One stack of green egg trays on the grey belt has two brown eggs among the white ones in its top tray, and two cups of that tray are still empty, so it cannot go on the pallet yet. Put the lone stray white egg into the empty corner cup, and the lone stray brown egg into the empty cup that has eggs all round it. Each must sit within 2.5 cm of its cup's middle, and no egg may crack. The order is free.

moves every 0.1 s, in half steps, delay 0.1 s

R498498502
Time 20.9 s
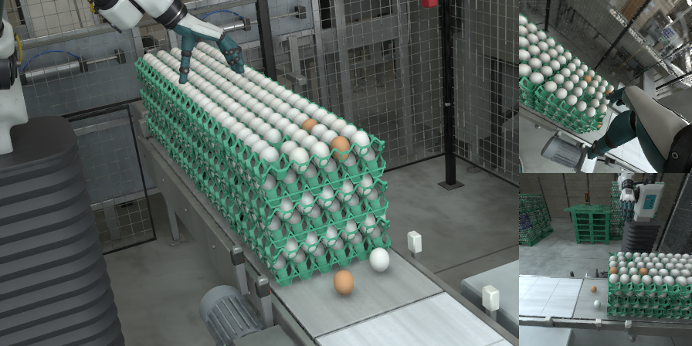C523 R460599624500600500593500537096t515488623i521606624m504606625r487607622l472604602e391507563

Rm500498500
Ri498500500m500481499r500489501l500498501
Ri496500500m500456485r500458494l502476507
R497496503i495500500m502446462r502437467l506446496
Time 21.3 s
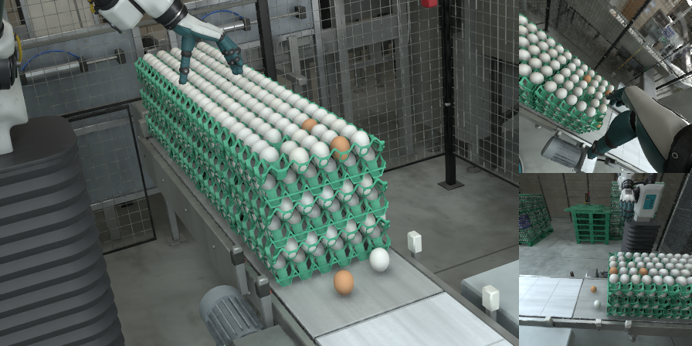C523 R460599624500600500593500537096t515488623i520606624m504592625r487598623l472602604e391507563

Rm502461457r503451448l507440468
Ri498500500m502484471l505464455
Rl501490466
Rm500499494l500501485
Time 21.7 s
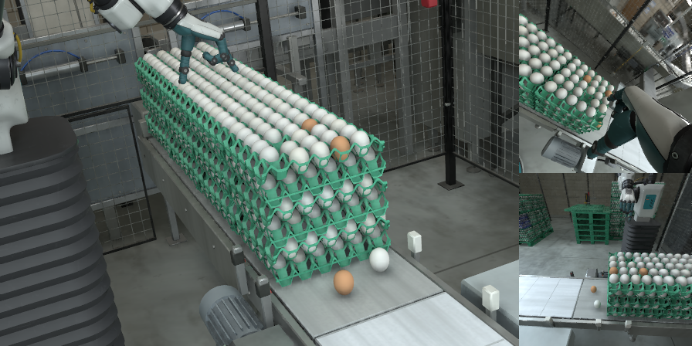C523 R460599624500600500593500537071t515488623i516605624m506544580r490539572l479537569e391507563

Rt500501500i500499500m500500495r500501495
R501500496t500512501i500489501l500501497
R505506487502498500500t500515501i500487501
R511516476506496501500t500514501i500485501
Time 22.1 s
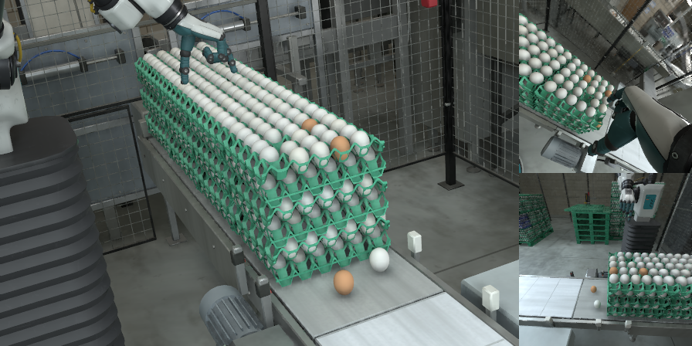C523 R460599623500600500593500537060t515495624i515597625m506544574r490540566l478539560e391507563

R516526467508496500500t500513500i500486500
R520534455508496500500t500505500i500495500
R524540448511496498500t501518499i501484499m500500498r500500498l501500498
R527546444511496496500t500504500i500495500m501500500r499500500l501500500
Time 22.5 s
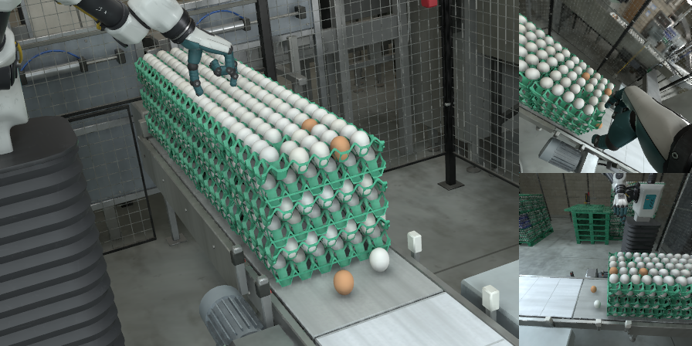C523 R464605616499600506592498540040t515509624i515584625m506544574r490540566l478539559e396522546

R528550447511496496500t501516498i501483498m500500498r500500498l500500499
R527552451509496496500t499496500i499505500m500500501r500500501l500500501
R528552457509498496500
R527550463507498495500
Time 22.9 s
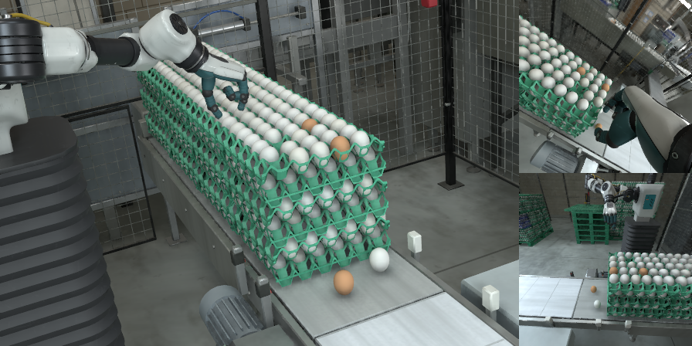C523 R470616605501599514590493542026t515518624i516575625m506544573r490540565l479539559e396555527

R524540475505498497500
R520534482503498497500
R520528484501500496500e492594507
R519528488502500498500e489610514
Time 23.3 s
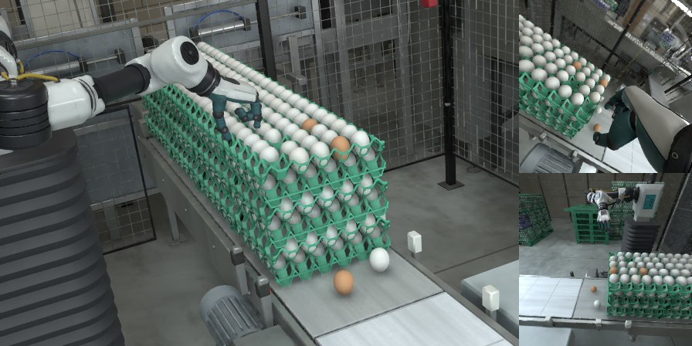C523 R475624599504598518590489543034t515513624i515580625m506544574r490540566l479539559e393578524

R523530487504500499500e495604521
R530538484
R536546483502500498500
R541556482
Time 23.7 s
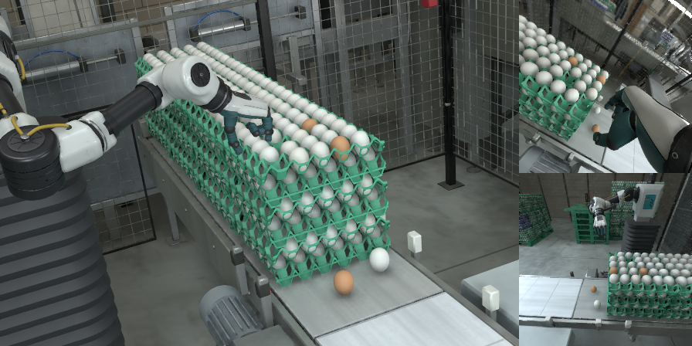C523 R480631596504598520590487543034t515513624i515580625m506544574r490540566l479539559e392601528

R555568481500498498500
R567578484498498500500
R574584490497498503500
R577584494495498505500
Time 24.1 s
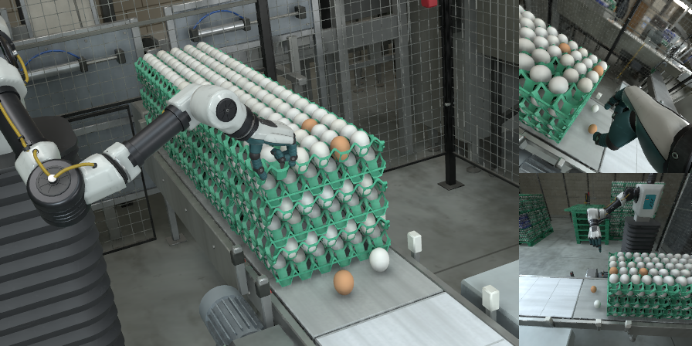C523 R492646592504598520589488544034t515513624i515580625m506544574r490540566l479539559e395622542

R577582496493496505500
R572578497491496504500
R568572499491498504500
R559564501491498504500
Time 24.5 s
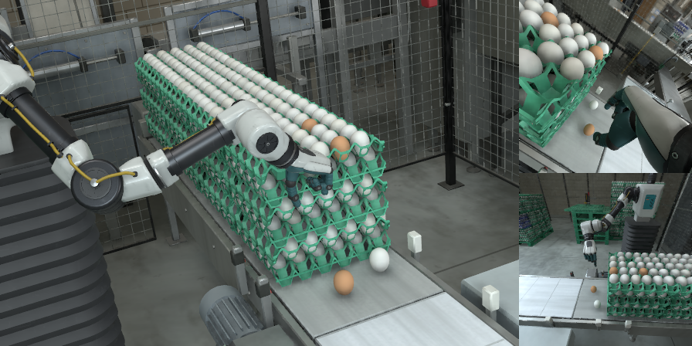C523 R507663591498599517588493547034t515513624i515580625m506544574r490540566l479539559e407631564

R549554501489498504500
R537542500489498502500
R527530500492500500500
R517520498
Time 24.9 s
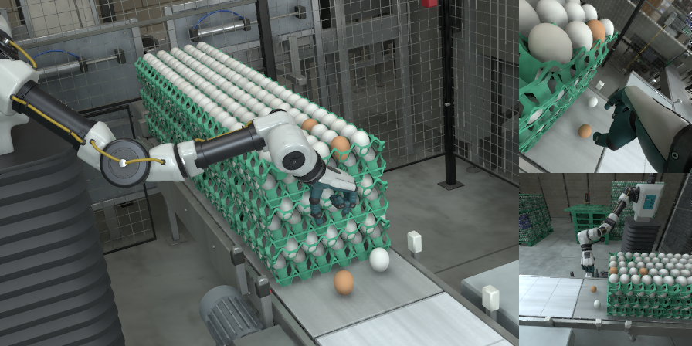C523 R516675592495599511587499549034t515513624i515580625m506544574r490540566l479539559e418626579

R508508500496502499500
hold
hold
R496496499
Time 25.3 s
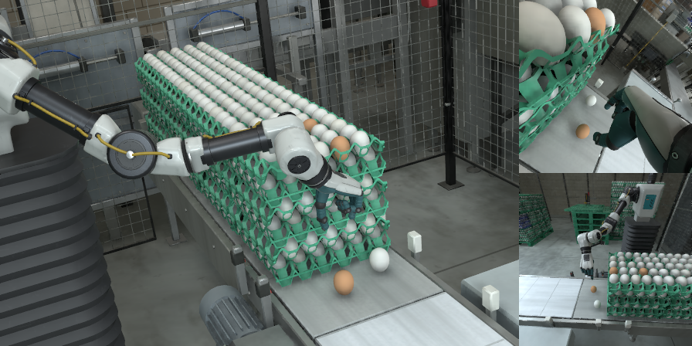C523 R518677592495599509587500549034t515513624i515580625m506544574r490540566l479539559e421623583

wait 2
R496494501
R494492501
R494492501
hold
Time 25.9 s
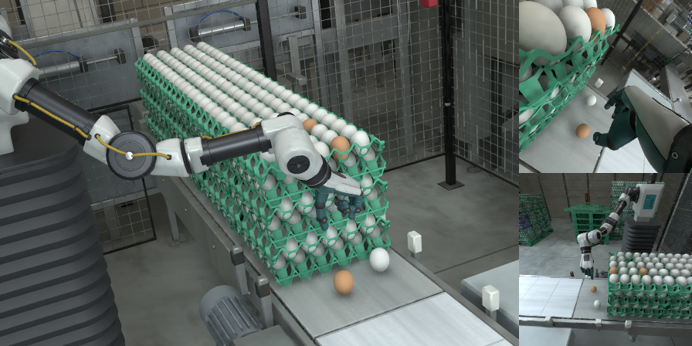C523 R518677592495599509587500548034t515513624i515580625m506544574r490540566l479539559e421624582

hold
hold
R498504502e504504501
R496520501e504522499
R496540501e502540498
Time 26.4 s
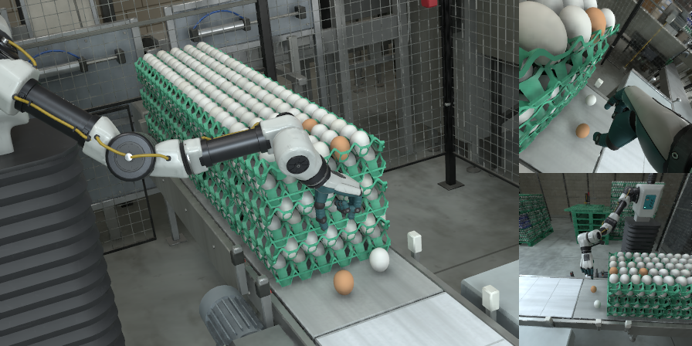C523 R518677592495599509588500548034t515513624i515580625m506544574r490540566l479539559e421624582

R496554501e504550499
R498548500500500500500e505550497
R498538502e503550495
R496534501e502552492
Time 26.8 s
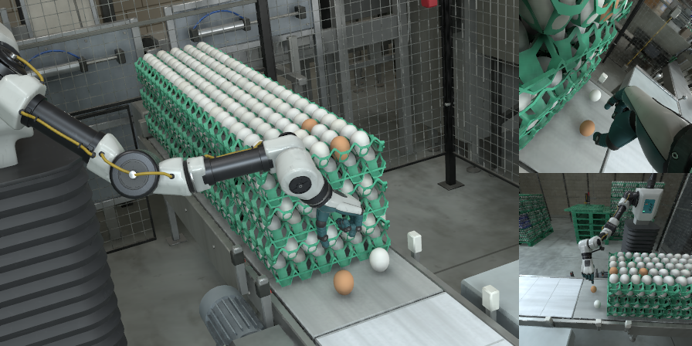C523 R518688592495599509587500548034t515513624i515580625m506544574r490540566l479539559e421633582

R496534501e502552492
R498526500e502550490
R500512502e502544490
hold
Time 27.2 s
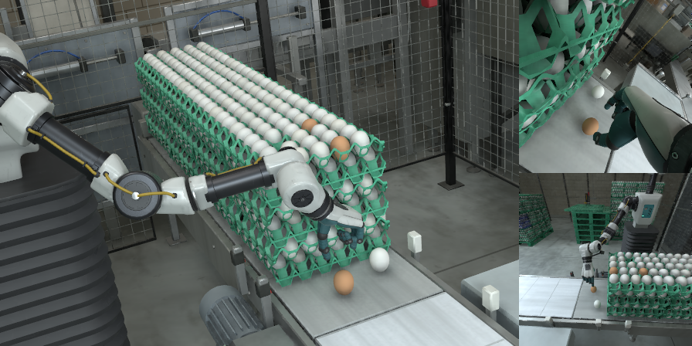C523 R518695592495599509588500548034t515513624i515580625m506544574r490540566l479539559e420644580

hold
hold
hold
hold
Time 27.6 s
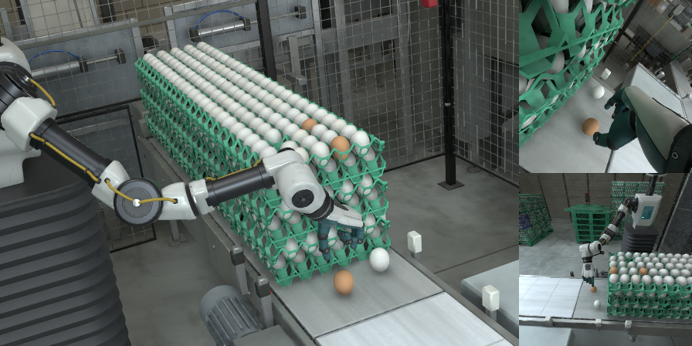C523 R518695592495599509587500548034t515513624i515580625m506544574r490540566l479539559e420647579

R498514500
R498532500
R498548500
R498552500500498498500
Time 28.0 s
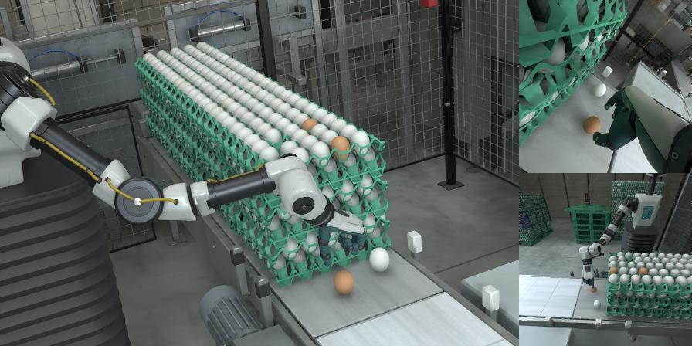C523 R518699591495599509587500548034t515513624i515580625m506544574r490540566l479539559e420647580

R496550501
R496542501
R498526502
R498514500
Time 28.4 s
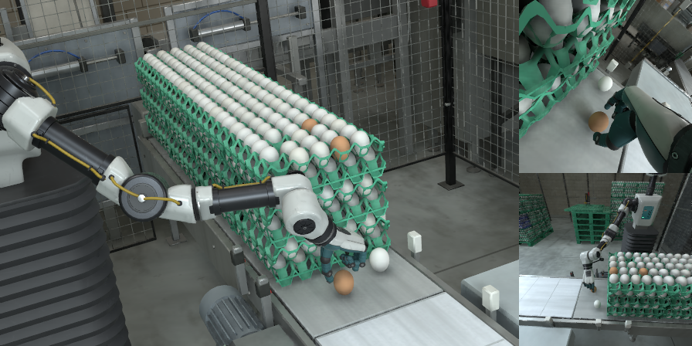C523 R518709591495599509587500549034t515513624i515580625m506544574r490540566l479539559e422646583

R496506501
hold
hold
hold
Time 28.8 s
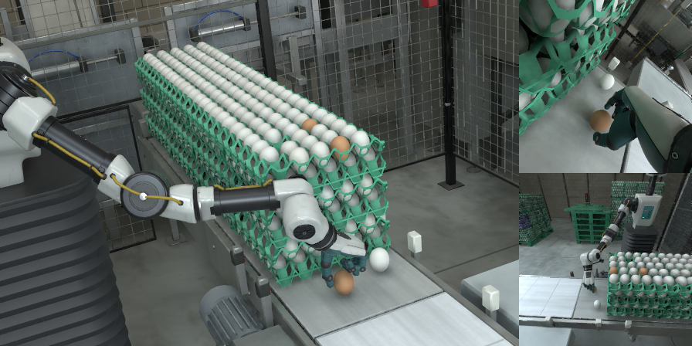C523 R518711591495599509587500549034t515513624i515580625m506544574r490540566l479539559e423646584

hold
Rt500506500i500495500
hold
Rt500506500i500495500
Rt500504500i500496500
Rt500504500i500496500
Rt500502500i500497500
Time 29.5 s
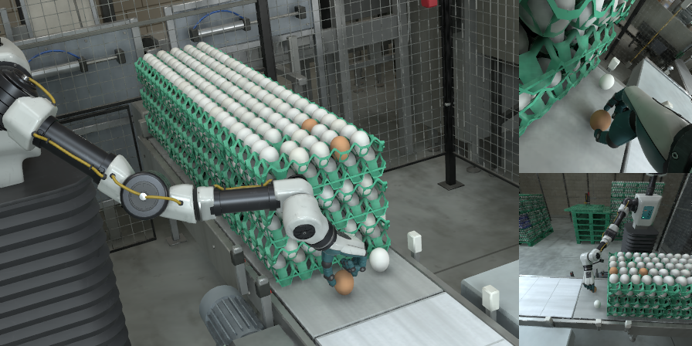C523 R518711591495599509587500549025t515519624i515575625m506544574r490540566l479539559e423646584

Rt501504499i501495499m500500497r500500497l500500498
hold
Rt500506499i500494499m500500497r500500497l501500497
Rm500500497r500500497
Rm500500497l501501498
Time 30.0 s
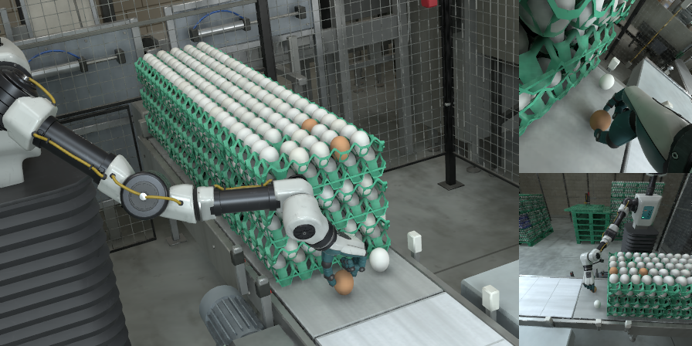C523 R518711591495599509587500549024t515519624i515574625m506544571r490540563l479539557e423646584

Ri501495500m500500497r500501498l500501498
hold
R498492500
R498482498502500502500m500500499r500501498l500500499
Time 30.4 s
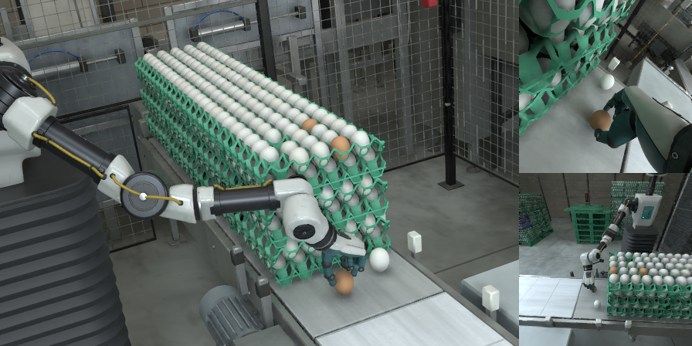C523 R518711591495599509587500549024t515520624i515574625m506544567r490541560l479540554e423646584

R501468496503502503500
R504448493505502503500
R504432491505502505500
R506410491505502505500
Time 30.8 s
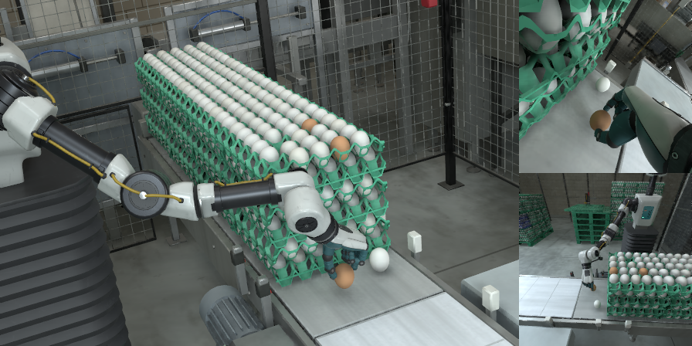C523 R519705590493599512587500548024t515520624i515574626m506544567r490541559l478540554e423645583

R507396495505504505500
R508386500503506503500
R507382504500508502500
R504380509498508502500
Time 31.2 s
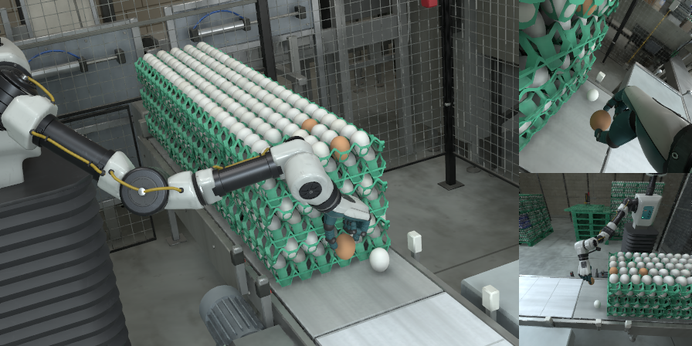C523 R521685589491599515589501546024t515520624i515574626m506544567r490541559l478540554e425642579

R501382515496510501500
R500384520496510499500
R497386524495512497500
R494384527495514497500
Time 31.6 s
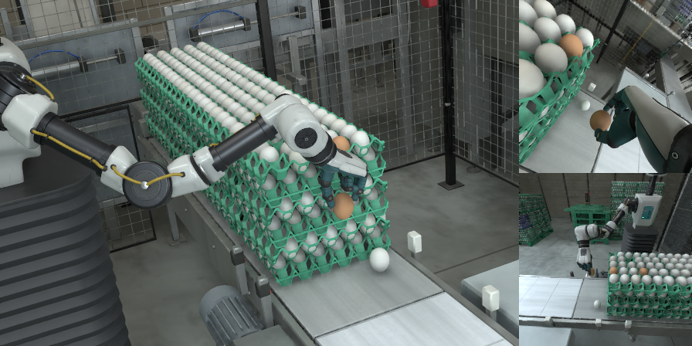C523 R522663592492599512592502539024t515520624i515574626m506544567r490541559l478540554e427638579

R489388530495514495500
R484388537493516494500
R478394544493516492500
R471398557495518493500
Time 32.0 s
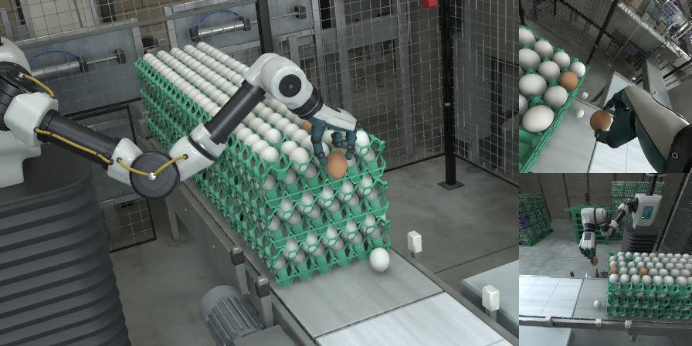C523 R520641598497600509596500529024t515520624i515574626m506544567r490541559l478540554e430635583

R465410566497520493500
R456430578499520494500
R450448589499518494500
R444476598501516496500
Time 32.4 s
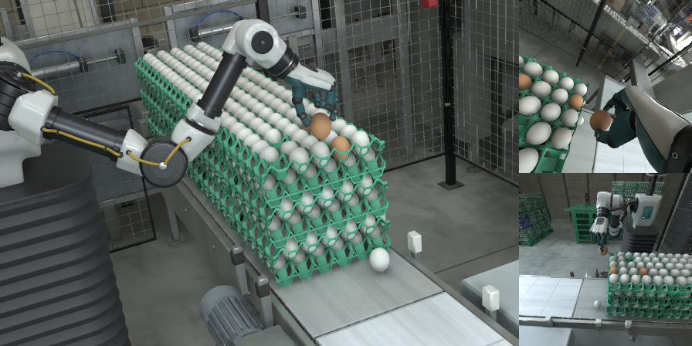C523 R513625612504600508599495516024t515520624i515574626m506544567r490541559l478540554e432634596

R442496598502516500500
R438520595503518503500
R440532585503518505500t501506500i500494499
R445542572503514507500
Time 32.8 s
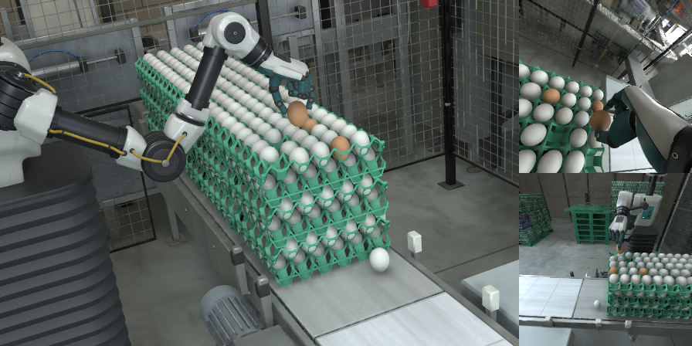C523 R502626630505599509600494504024t515520624i515574626m506544567r490541559l478540554e427639617

R455540556502512509500
R465534539503508507500
R474522527501506506500
R484510515
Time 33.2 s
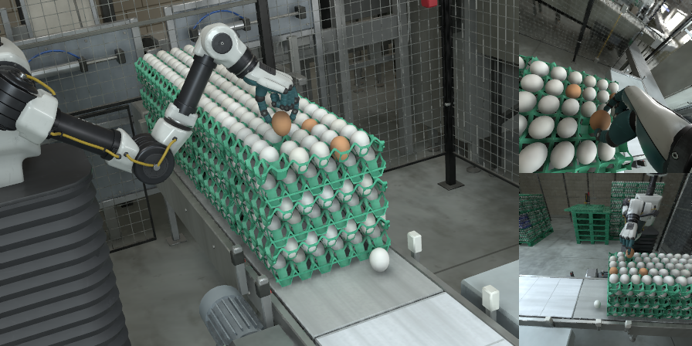C523 R494634641501599511600499496024t515520625i515574625m506544567r490541559l478540554e418645630

R492502507
hold
hold
hold
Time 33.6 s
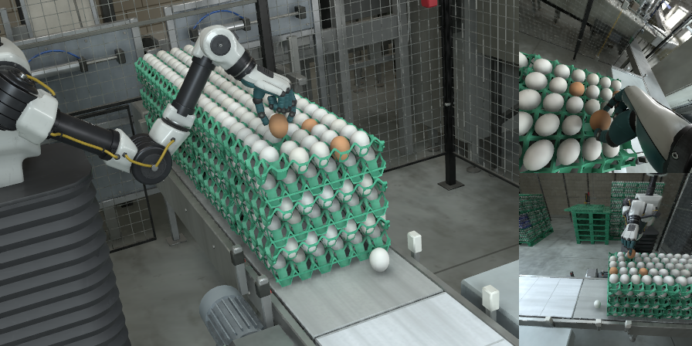C523 R492635642500599510600500495024t515520625i515574625m506544567r490541559l478540554e416646632

R498516502
R498534502
R498546500
R498538500
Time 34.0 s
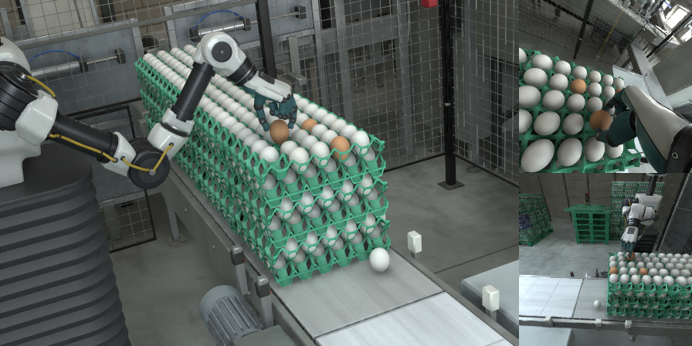C523 R493640642500599510600501495024t515520625i515574625m506544567r490541559l478540554e414648631

R498530500
R496518501
hold
R498500502
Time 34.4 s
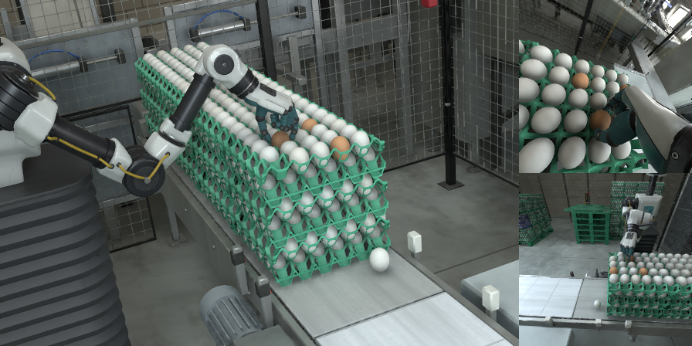C523 R492646642500599510600501495024t515520625i515574625m506544567r490541559l478540554e411652630

hold
hold
hold
Rt500503500i501497500
Rt500501500i500499500
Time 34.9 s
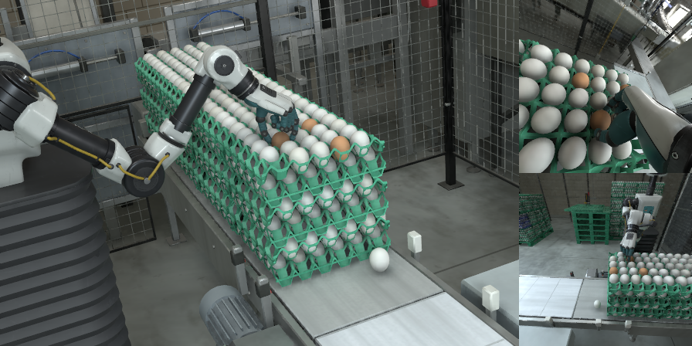C523 R493646642500599510600501495024t515520625i515574625m506544567r490541559l478540554e411652630

Rt500498500i500502500
Rt500498500i500502500
Rt500497500
Rm500500501r500500501l500500501
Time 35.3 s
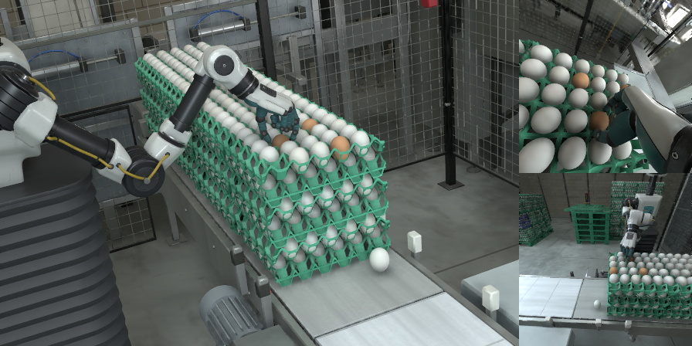C523 R493646642500599510600500495027t515518625i515576626m506544567r490541559l478540554e411652630

hold
hold
R498480500500496500500t500498500
R501462496502488498500
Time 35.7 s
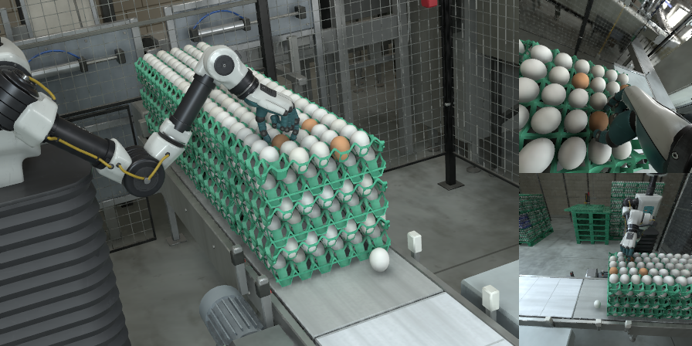C523 R493646642500599510600501495027t516518625i515576626m506544567r490541560l478540554e411652630

R516444485502480498500m500500501r500500501
R531442472502476498500t500501500i500499500m500500504r500500502l500500502
R554448448502474500500m500500505r500500503
R570464431502474500500m500500504r500500503
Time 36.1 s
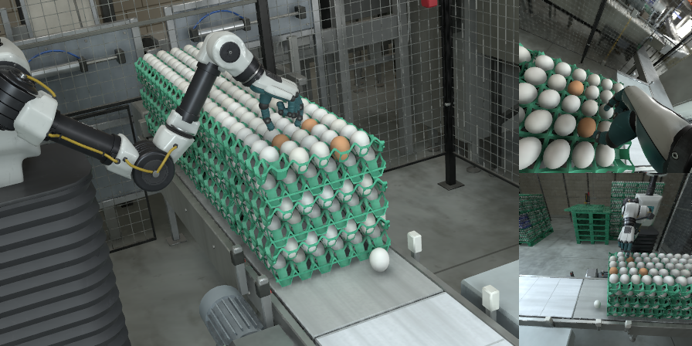C523 R497636638499599511600500509028t515516625i515576626m506544570r490541561l478540556e418647624

R580476415502474502500m500500503l500500502
R578488413506474501500r500500502
R575504412510476500500
R572522413513476499500r500499502l501500501
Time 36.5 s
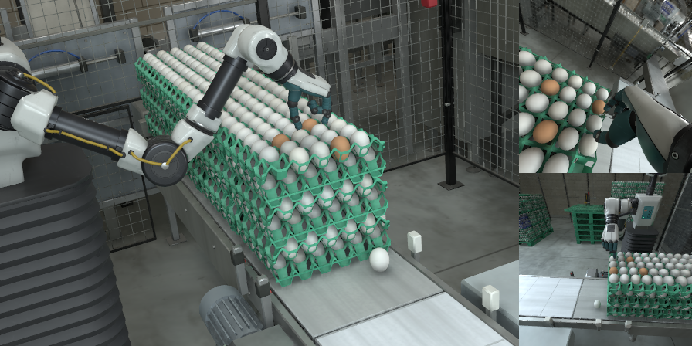C523 R513633622495599513596501527027t516517625i515576626m506543574r490541564l478540558e431637605

R566550424516476500500
R556574439519476498500
R542588456519480496500l500499501
R529586470517484496500
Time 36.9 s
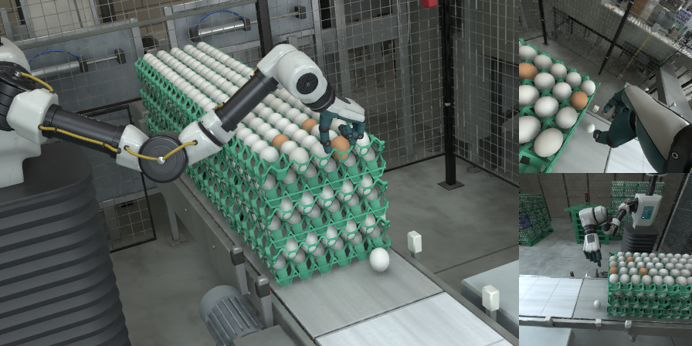C523 R525644608491597523591498542027t516517625i515576626m506543574r490540566l479540559e435629590

R516574481513490495500
R509556488510494494500
R502532492
R498512498
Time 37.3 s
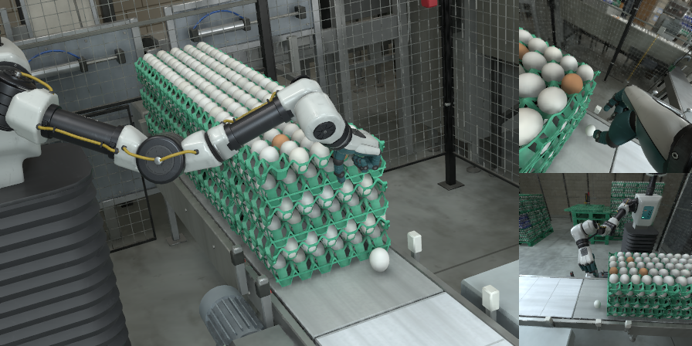C523 R529658604492595531587491548027t516517625i515576626m506543574r490540566l479539559e435628585

hold
R497496503500500500500
hold
hold
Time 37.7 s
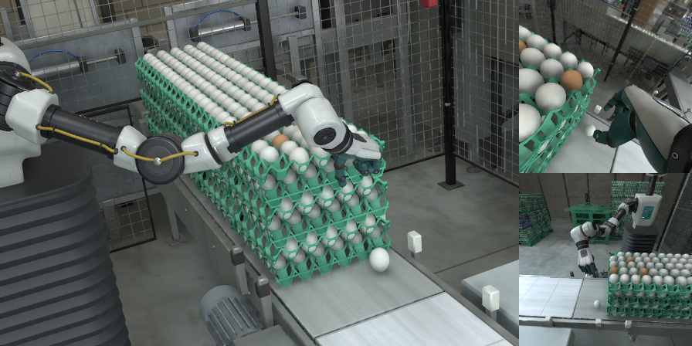C523 R530659604493595531587491548027t516517625i515576626m506543574r490540566l479539559e434628585

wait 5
R495500503
R495512503e502514498
R496528501e505534497
R498544500e505552495
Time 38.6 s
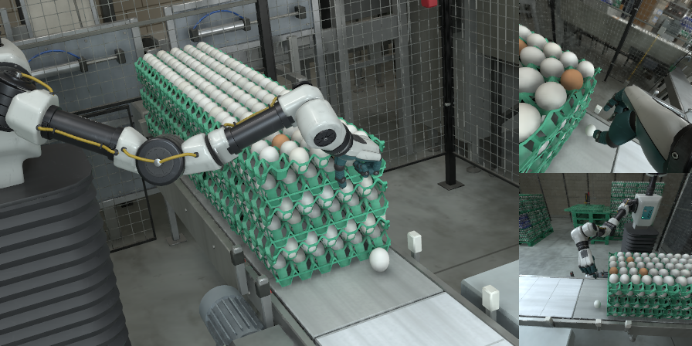C523 R529661604493595531587491548027t516517625i515576626m506543574r490540566l479539559e434629585

R498552500e505560495
R498552502500500500500e505560495
R496544501e506558493
R496540501e506556493
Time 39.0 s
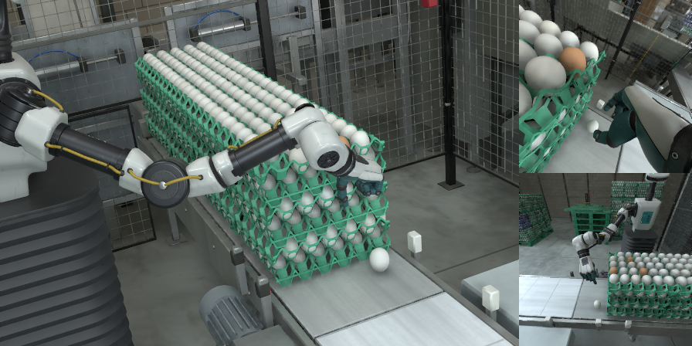C523 R530672604492595531587492548027t516517625i515576626m506543574r490540566l479539559e435641584

R496536501500500500500e508554493
R496538501e508554493
R498536502e508554493
R498536502e508554492
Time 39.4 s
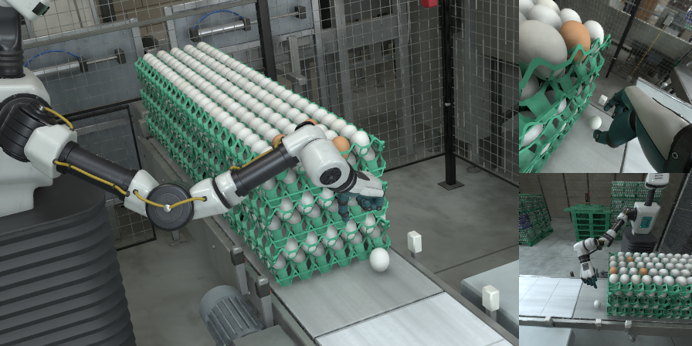C523 R530681604492595531587492548027t516517625i515576626m506543574r490540566l479539559e435653582

R496538501e508556492
R496536501e506556489
R496532499e508554490
R498532500e508554490
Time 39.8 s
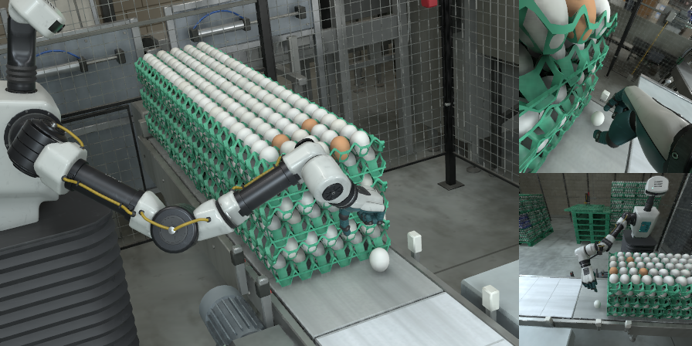C523 R530689604492595531587492548027t516517625i515576626m506543574r490540566l479539559e435664580

R498532502e508556490
R498528502e509556488
R496514501e511550486
R496500501502500498500
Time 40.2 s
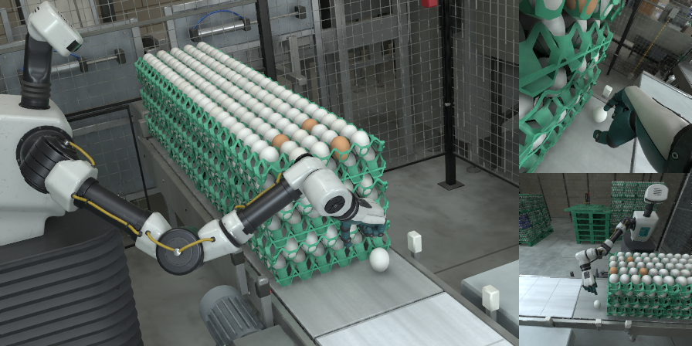C523 R530696604492595531587492548027t516517625i515576626m506543574r490540566l479539559e437676578

R498490502
hold
R496500501
hold
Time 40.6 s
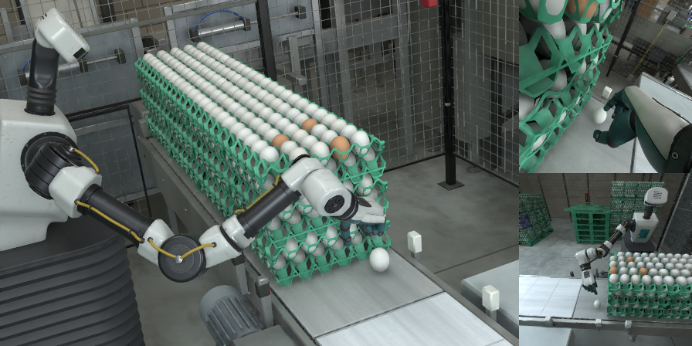C523 R529695604493595532587490548027t516517625i515576626m506543574r490540566l479539559e437679576

hold
R510498508t499496500i500505500
R525498518
R539498527
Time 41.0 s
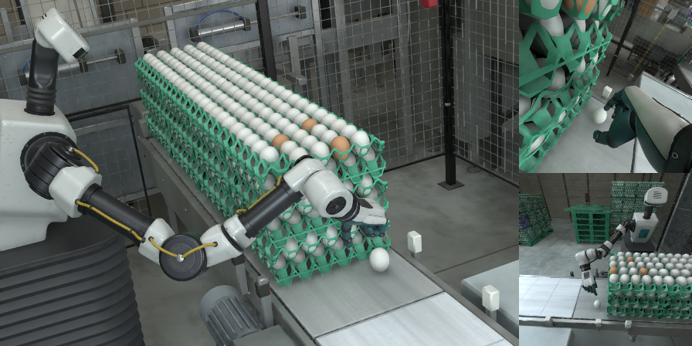C523 R531695605493594532587491548031t515515625i515578626m506543574r490540566l479539559e438679577

R543500530
R535514526498498500500
R522532519
R510546508
